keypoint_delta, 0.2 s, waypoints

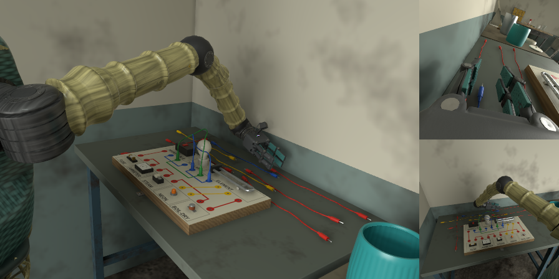R 265 500 1251, 53 31 -79, -83 -1 -56, 44. Base. Camera 566, 2 33 95, 100 -5 0

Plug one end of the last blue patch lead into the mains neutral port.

R495520509487497492517497511 B500500500
